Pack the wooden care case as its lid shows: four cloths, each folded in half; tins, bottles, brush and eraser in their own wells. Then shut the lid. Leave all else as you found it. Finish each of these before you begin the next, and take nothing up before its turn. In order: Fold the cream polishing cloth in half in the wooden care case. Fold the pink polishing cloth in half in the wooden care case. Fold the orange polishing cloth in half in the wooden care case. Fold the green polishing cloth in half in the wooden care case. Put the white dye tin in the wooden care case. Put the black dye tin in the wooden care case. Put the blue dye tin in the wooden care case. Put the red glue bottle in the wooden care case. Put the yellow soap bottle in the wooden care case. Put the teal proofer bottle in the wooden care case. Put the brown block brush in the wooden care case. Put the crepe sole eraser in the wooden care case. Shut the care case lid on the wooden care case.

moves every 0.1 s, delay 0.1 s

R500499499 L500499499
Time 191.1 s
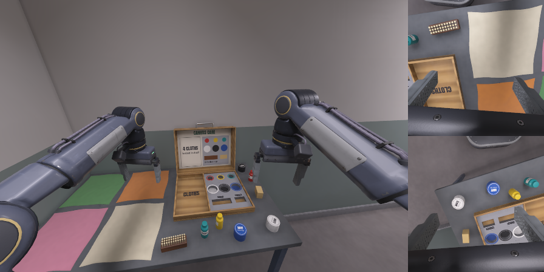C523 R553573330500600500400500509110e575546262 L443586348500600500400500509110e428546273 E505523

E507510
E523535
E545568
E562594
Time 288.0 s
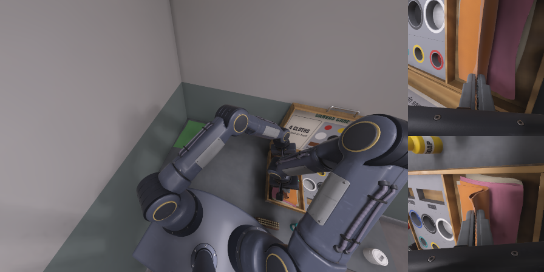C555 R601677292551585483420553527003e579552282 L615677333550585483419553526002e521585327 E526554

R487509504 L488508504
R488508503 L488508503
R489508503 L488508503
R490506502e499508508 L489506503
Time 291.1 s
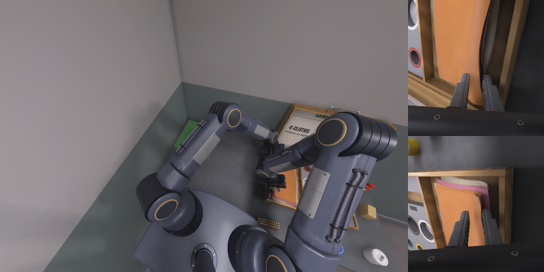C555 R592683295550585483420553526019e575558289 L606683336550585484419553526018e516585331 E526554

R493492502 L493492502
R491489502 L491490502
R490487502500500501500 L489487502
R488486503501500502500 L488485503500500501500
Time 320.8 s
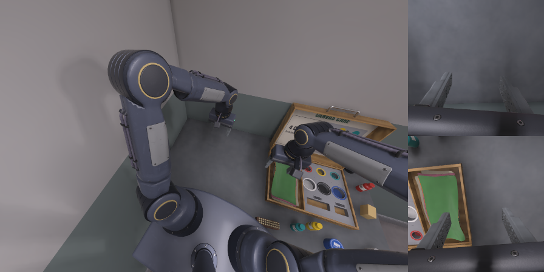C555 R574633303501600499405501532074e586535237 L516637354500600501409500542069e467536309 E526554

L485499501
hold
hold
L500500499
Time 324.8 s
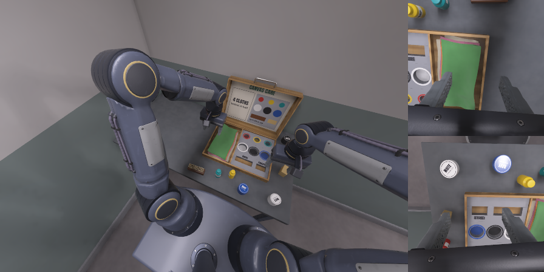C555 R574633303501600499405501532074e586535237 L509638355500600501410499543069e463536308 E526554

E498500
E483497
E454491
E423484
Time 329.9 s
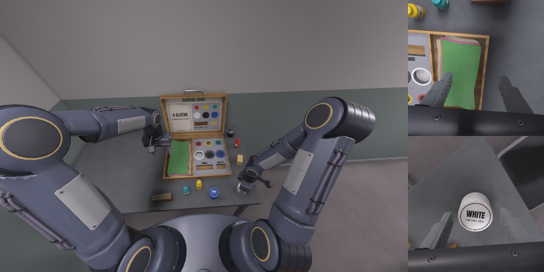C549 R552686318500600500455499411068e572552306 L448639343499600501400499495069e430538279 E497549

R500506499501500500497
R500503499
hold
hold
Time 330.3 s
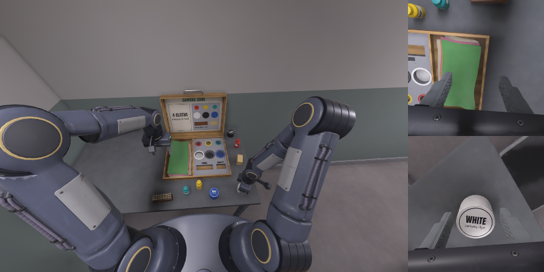C549 R552689318500600500455500411068e568554309 L448639343499600501400499495069e430538279 E497549

hold
hold
hold
R500499499500500500494
hold
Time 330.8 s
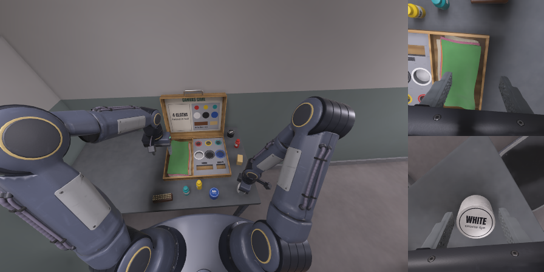C549 R552689318500600500455500411060e568554309 L448639343499600501400499495069e430538279 E497549

R500500499500500500494
hold
R500500499500500500494
hold
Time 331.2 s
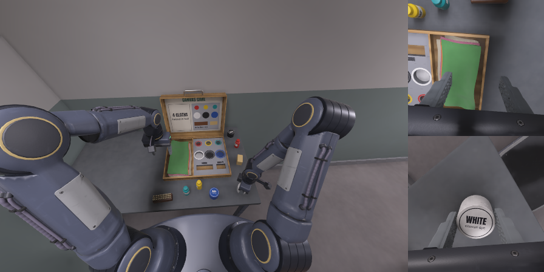C549 R552689318500600500455500411051e568554310 L448639343499600501400499495069e430538279 E497549

hold
hold
R500499499500500500494
hold
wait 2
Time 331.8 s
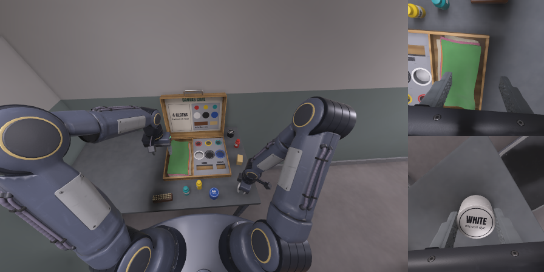C549 R552689318500600500455500411051e569554309 L448639343499600501400499495069e430538279 E497549

R499494499
R499488499
R499482499
R499479500
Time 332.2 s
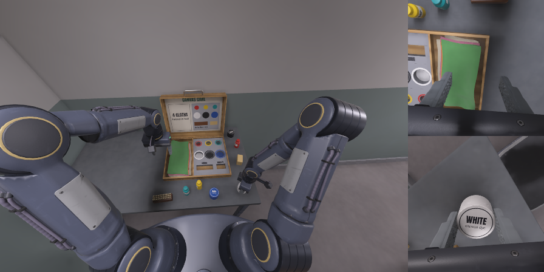C549 R552686318500600500455500411051e571553307 L448639343499600501400499495069e430538279 E497549

R498478501
R496478503
R489481509
R480484516
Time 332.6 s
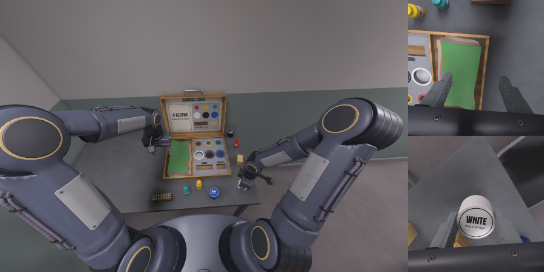C549 R550677320500600500455500411051e576548298 L448639343499600501400499495069e430538279 E497549

R470488525
R463490531
R460493534
R462497532
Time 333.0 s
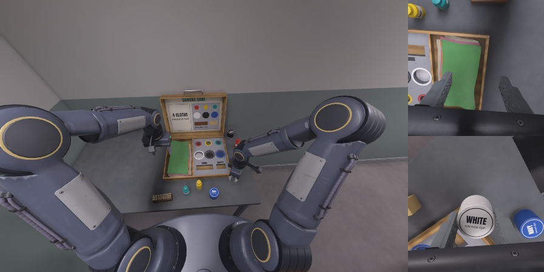C549 R537672331500600500455500411051e572548301 L448639343499600501400499495069e430538279 E497549

R461499532501500500500
R461499533
R460499535
R460500535e478522525
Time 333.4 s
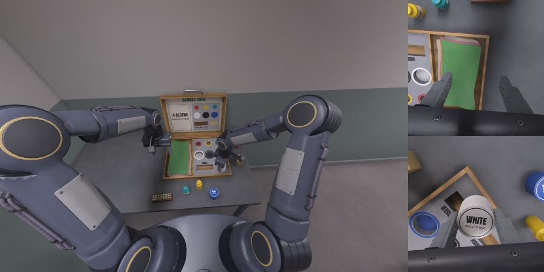C549 R521672345500600500455500411051e563554311 L448639343499600501400499495069e430538279 E497549

R460501534
R462501534
R464501531
R468501527
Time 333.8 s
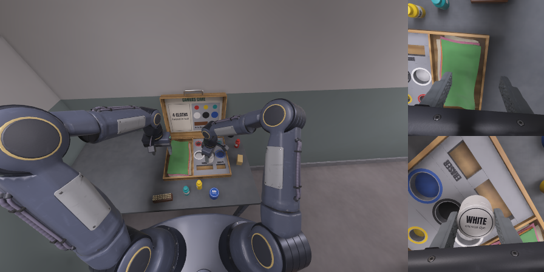C549 R505672359500600500455500411051e553563320 L448639343499600501400499495069e430538279 E497549

R474501522
R479502519
R484506514
R488509510
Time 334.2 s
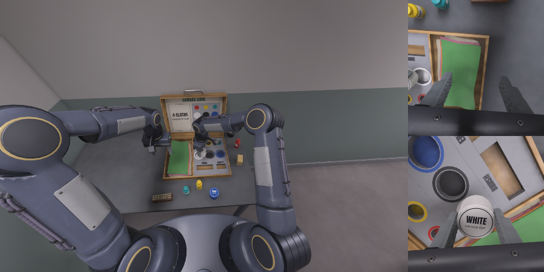C549 R495673369500600500455500411051e545570325 L448639343499600501400499495069e431538279 E497549

R492511507
R494513505
R497512503
R499508501
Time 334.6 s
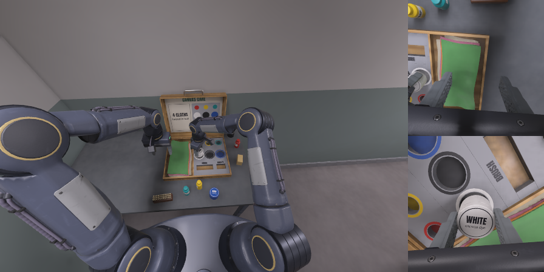C549 R491679372500600500455500411051e540576328 L448639343499600501400499495069e430538279 E497549

R500503500
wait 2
R501499499
R502500499
R502502500
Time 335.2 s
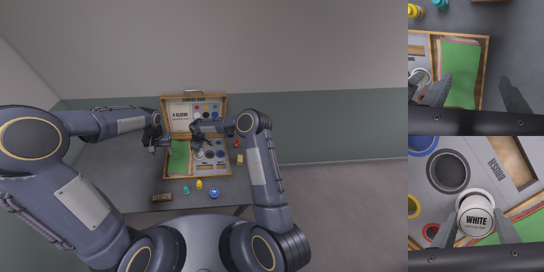C549 R491681372500600500455500411051e539577329 L448639343499600501400500495069e430538279 E497549

R502503500
R501504499
R500505498
R500506499
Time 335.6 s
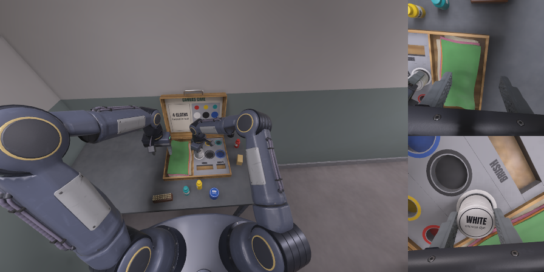C549 R491682372500600500455500411051e540578329 L448639343499600501400500495069e431538279 E497549

R500505499
R501504499
R501504499
R501505499
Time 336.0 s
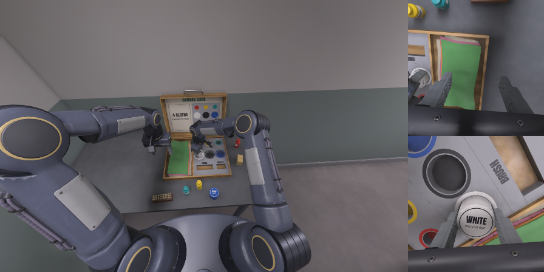C549 R491685372500600500455500411051e539580330 L448639343499600501400500495069e431538279 E497549

R500505499
R500505499
hold
R500499499
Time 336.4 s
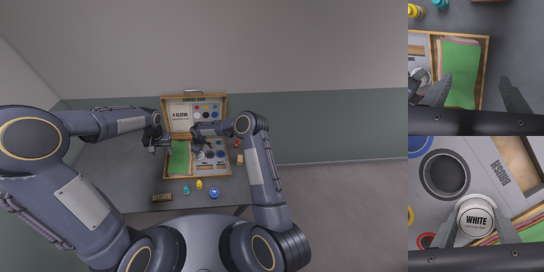C549 R491687372500600500455500411051e539581331 L448639343499600501400500495069e431538279 E497549

hold
hold
R501499499
hold
hold
R500499499500500500511
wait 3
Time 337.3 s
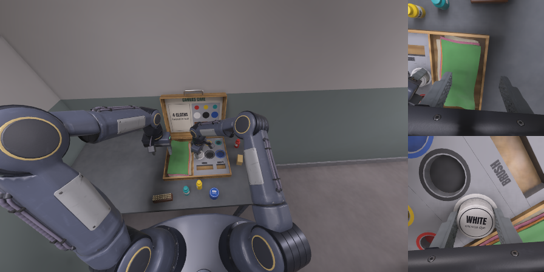C549 R491687372500600500455500411051e539581330 L448639343499600501400500495069e430538279 E497549

R501499500
hold
hold
hold
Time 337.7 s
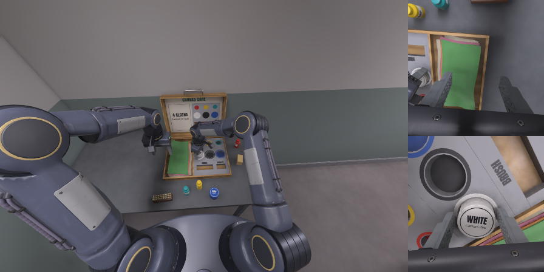C549 R491687372500600500455500411062e539581330 L448639343499600501400500495069e430538279 E497549

R500495498
R500490498499500499500
R500484499
R500481499
R501478499
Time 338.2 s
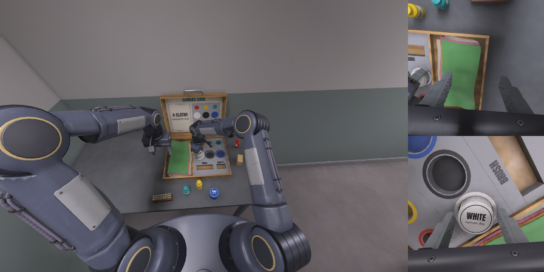C549 R491683372501600499455500411062e539579330 L448639343499600501400500495069e431538279 E497549

R504476501501500501503
R515473507501500502500
R527473512502501504505
R535477517502501505500
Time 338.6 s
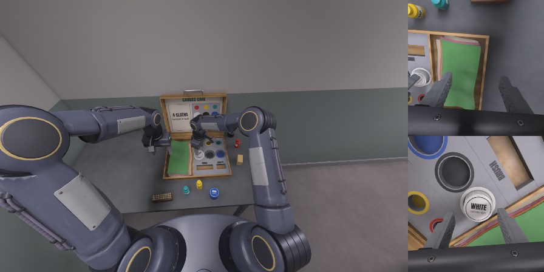C549 R494673373499600500455500411064e543573327 L448639343500600501400500495069e431538279 E497549

R539481520503501506500
R540487520503502506500
R540491518503502505500
R542494518503501505500
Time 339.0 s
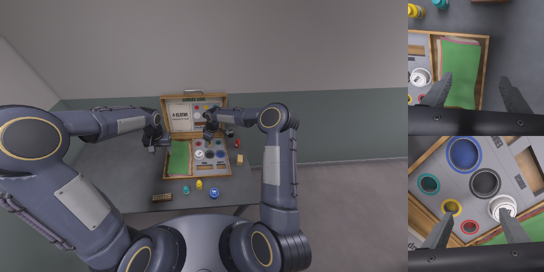C549 R509665381491600504453500411067e556569325 L448639343499600501400500495069e430538279 E497549

R544494519503501505503
R544495520503502506500
R542495520503502506500
R540496520503502505500
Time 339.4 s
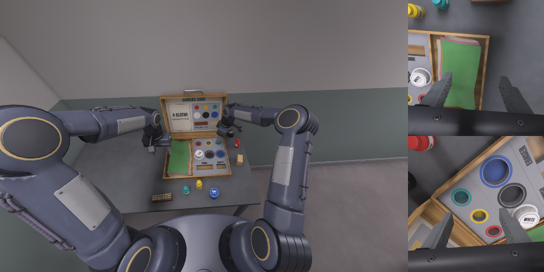C549 R526663390484598509452500413067e569571323 L448639343499600501400500495069e430538279 E497549

R537497520503502504500
R531498520502501503500
R524499520502501503500
R519502521502501502500
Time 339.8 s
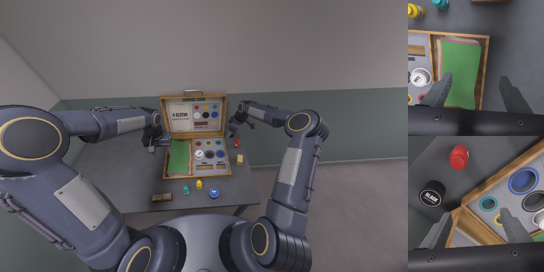C549 R542662398478597512450499414070e578575322 L448639343499600501400499495069e430538279 E497549

R517505521502501502500
R514508520
R512511520501501501500
R510514519
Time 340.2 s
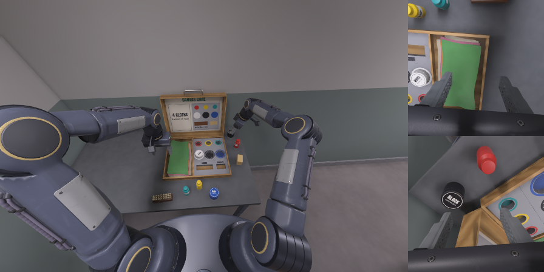C549 R549664407475596515449500414070e579583326 L448639343499600501400499495069e430538279 E497549

R507513516501501501500
R504510512
R503507508
R501504504
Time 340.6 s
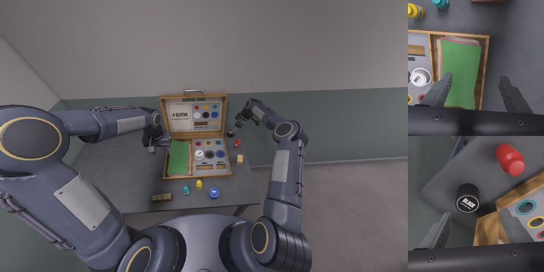C549 R553670415474595515448499415070e576593330 L448639342499600501400499495069e430537279 E497549

hold
hold
hold
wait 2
R499498499
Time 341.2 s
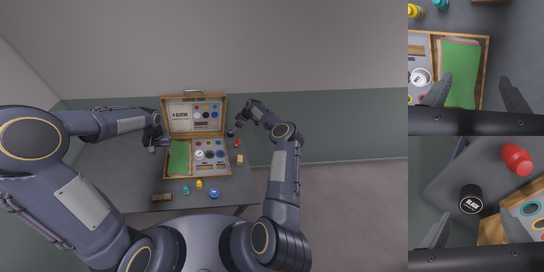C549 R553671416474595516448500415070e575595331 L448639342499600501400499495069e430537279 E497549

hold
hold
R500499499
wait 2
R499502500500501500500
R499505502501502500500
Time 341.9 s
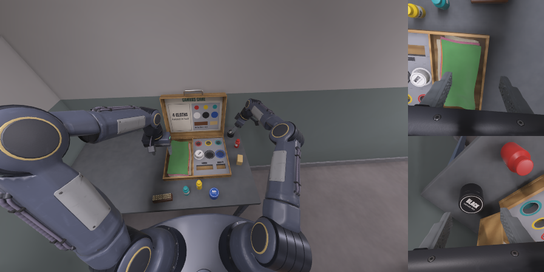C549 R553671416474595516448500415070e575595331 L448639343499600501400499495069e430537279 E497549

R498509504501502501500
R498512505501503502497
R497515505501503502500
R497515505502502501500
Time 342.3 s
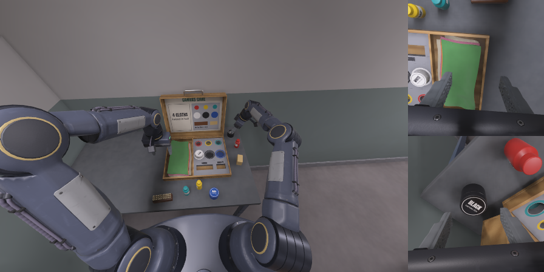C549 R552675418473595517445500416070e574599332 L448639343499600501400499495069e430537279 E497549

R496515504501501501500
R496514503
R495514502
R496513502
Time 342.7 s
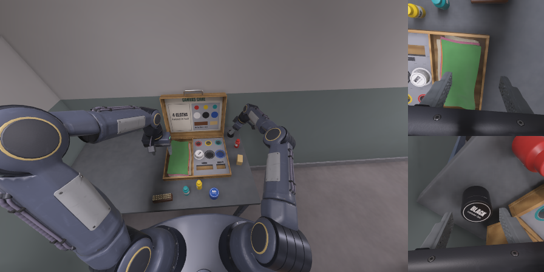C549 R551681420472594519443500418067e572604334 L448639342499600501400499495069e430537279 E497549

R497511502
R496510501
R497508500
R498505499
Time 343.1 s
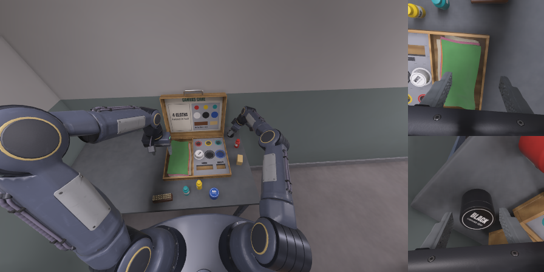C549 R549687422472594519443499418067e570609335 L448639342499600501400499495069e430537279 E497549

hold
hold
hold
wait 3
R500499498
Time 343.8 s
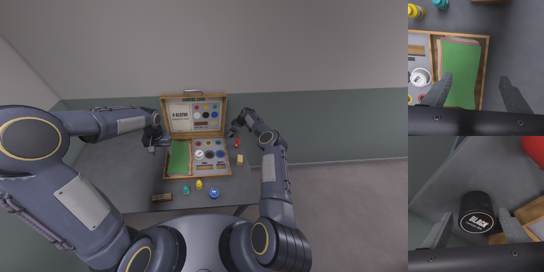C549 R549688422472594519443500418067e569611335 L448639342499600501400499495069e430537279 E497549

hold
hold
hold
R499499499501500500494
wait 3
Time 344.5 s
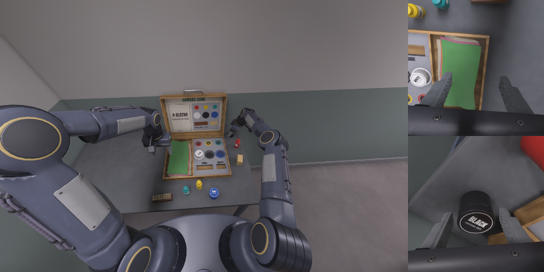C549 R549688422472594520443500418064e570610335 L448639342499600501400499495069e430537279 E497549

R500499498500500500494
hold
R500499499500500500494
hold
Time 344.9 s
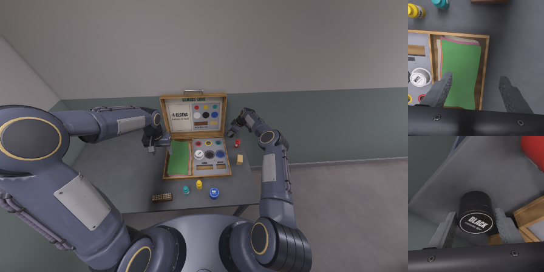C549 R549688421472594520443500418055e570610335 L448639342499600501400499495069e430537279 E497549

R500499499500500500494
hold
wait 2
R500495498
R501490498
